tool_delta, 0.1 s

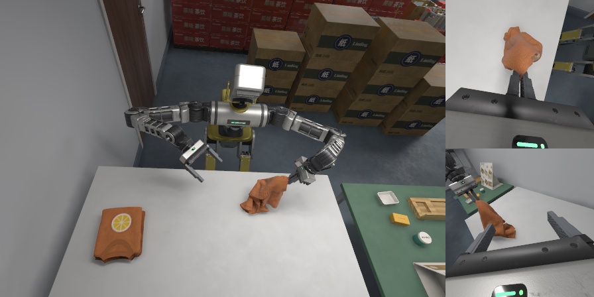R 27 789 509, 75 34 -56, -60 0 -80, 110. L 388 873 526, -42 91 -1, -2 0 100, 5. Base. Camera 1892, 8 78 62, 100 -10 0

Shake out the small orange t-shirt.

R520500493 L509500481500500500495 B500500500
